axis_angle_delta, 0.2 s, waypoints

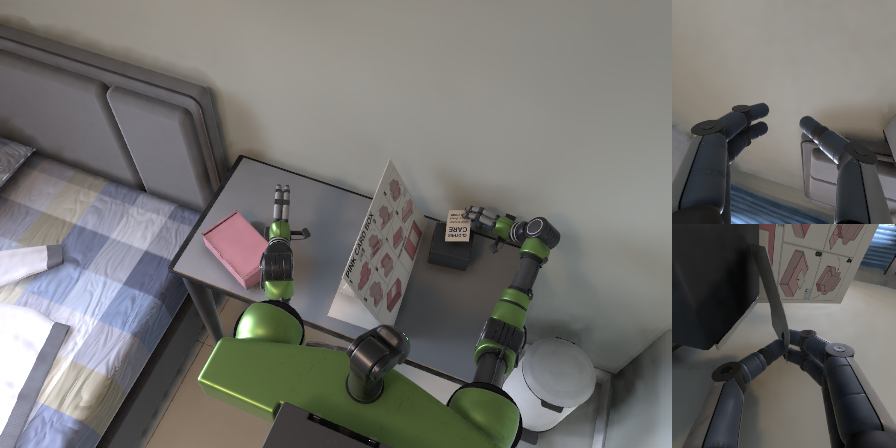R 790 -65 139, 15 98 -12, -26 16 95, 0, tips 0 -6 143, 12 6 146, -12 5 145. L 560 438 266, 89 33 32, 25 23 -94, 34, tips 0 26 145, 12 -25 147, -12 -25 146. Base. Camera -308 -77 1633, 51 20 -84, 39 -92 1

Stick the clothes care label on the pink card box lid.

right position: -1.7 0.0 2.8; rotation: 0.67 -0.11 0.73 0.2; thumb: 0.0 2.2 -1.3; index: 0.0 -1.8 -0.9; middle: 0.0 -1.8 -1.0
left position: 0.0 0.0 0.0; gripper: 3.4; thumb: 0.0 0.0 0.0; index: 0.0 0.0 0.0; middle: 0.0 0.0 0.0
base: 0.0 0.0 0.0
